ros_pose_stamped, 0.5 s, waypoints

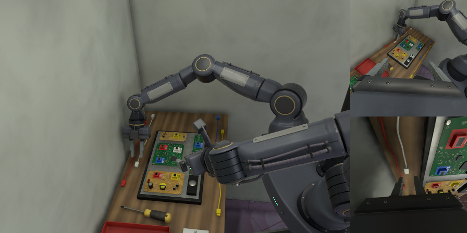R 633 -314 838, 12 44 -89, -96 26 0, 29. L 429 62 1166, 14 -78 -61, -96 -27 13, 110. Base. Camera 534 679 1778, -6 -79 -61, -99 12 -5
right_pose: {position: {x: 0.6335, y: -0.3144, z: 0.8384}, orientation: {x: -0.590, y: 0.773, z: 0.142, w: 0.184}}
right_gripper: {position: 0.0285}
left_pose: {position: {x: 0.4289, y: 0.0618, z: 1.1663}, orientation: {x: 0.732, y: -0.520, z: 0.313, w: 0.309}}
left_gripper: {position: 0.1100}
base: {forward: 0.0000, left: 0.0000, turn_left: 0.000}

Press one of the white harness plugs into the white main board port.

right_pose: {position: {x: 0.6373, y: -0.3148, z: 0.8141}, orientation: {x: -0.590, y: 0.773, z: 0.142, w: 0.184}}
left_pose: {position: {x: 0.4286, y: 0.0622, z: 1.1664}, orientation: {x: 0.732, y: -0.520, z: 0.313, w: 0.309}}
base: {forward: -0.0002, left: 0.0002, turn_left: 0.000}
